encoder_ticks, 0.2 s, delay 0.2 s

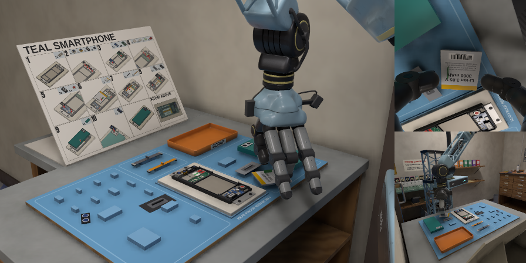R joints 4 46 -59 128 63 44 126, 365 -393 903, 0 0 -100, -59 81 0, 54, tips 0 -40 162, 30 125 157, 0 37 164, -30 125 157. Torso joints 527. Camera 226 430 1308, 32 -87 -37, -94 -35 0
2095,2570,1376,3507,2762,2550,3483,54,0,-40,162,30,125,157,0,37,164,-30,125,157,527

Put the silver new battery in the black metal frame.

2102,2575,1387,3508,2773,2543,3473,54,0,-40,162,30,125,157,0,38,164,-30,124,157,527
